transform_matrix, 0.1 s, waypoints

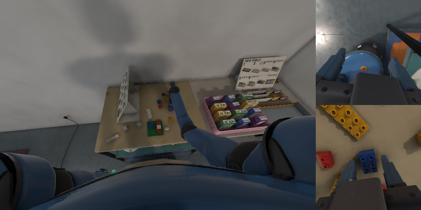R 580 -182 875, 0 0 -100, -90 44 0, 54. L 121 452 601, 0 0 -100, 98 -18 0, 94. Base. Camera 100 -8 1681, 54 -6 -84, -11 -99 0
right matrix: -0.441 -0.897 -0.004 0.580 -0.897 0.441 -0.003 -0.182 0.004 0.002 -1.000 0.875; gripper: 0.054
left matrix: 0.176 0.984 -0.001 0.121 0.984 -0.176 -0.001 0.452 -0.001 -0.001 -1.000 0.601; gripper: 0.094
base: 0.000 0.000 0.000

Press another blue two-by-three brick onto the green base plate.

right matrix: -0.441 -0.897 -0.001 0.581 -0.897 0.441 -0.002 -0.182 0.002 0.000 -1.000 0.870
left matrix: 0.176 0.984 -0.003 0.121 0.984 -0.176 -0.006 0.453 -0.006 -0.002 -1.000 0.600
base: 0.000 -0.001 0.001
